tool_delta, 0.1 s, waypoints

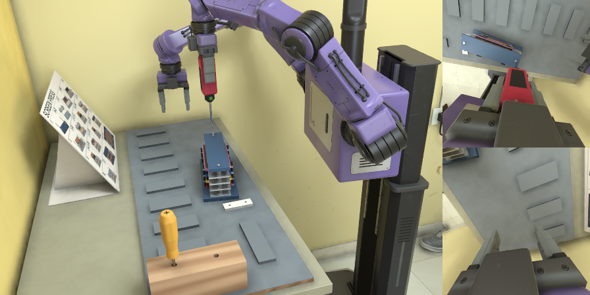R -185 518 1361, 0 100 0, -100 0 -9, 70. L -62 366 1196, 0 100 0, -24 0 97, 46. Base. Camera 662, -3 45 89, 100 6 0

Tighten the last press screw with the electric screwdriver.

R500499500500500500500 L500498516500501499490 B500500500
